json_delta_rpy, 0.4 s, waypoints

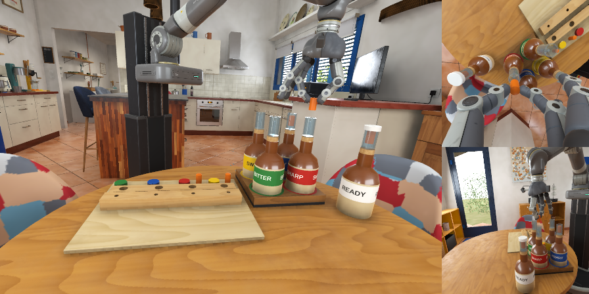R 756 3 342, -4 0 -100, -100 -8 4, 16, tips 0 -22 175, 30 94 176, 0 18 177, -30 94 176. Camera 936 -707 348, -58 77 -26, 79 61 5

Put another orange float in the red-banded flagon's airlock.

{"arm": {"position": {"x": 1.6, "y": -0.1, "z": -6.9}, "rotation": {"roll": 0.0, "pitch": -0.1, "yaw": 0.0}, "grip": 0.01, "thumb": {"thumb_x": 0.0, "thumb_y": 6.6, "thumb_z": -2.4}, "index": {"index_x": 0.0, "index_y": 1.0, "index_z": 0.0}, "middle": {"middle_x": 0.0, "middle_y": -10.2, "middle_z": -3.8}, "ring": {"ring_x": 0.0, "ring_y": 0.1, "ring_z": -0.1}}}
